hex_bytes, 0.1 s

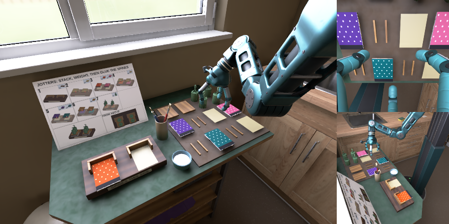R 198 403 628, 0 100 -1, 100 0 -4, 94, tips 0 -56 152, 48 28 153, -47 27 152. Base. Camera 551, -1 59 81, 100 2 0

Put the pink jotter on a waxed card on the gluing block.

8C28EF7DC8008008005C4800800800800800800800800800800800800
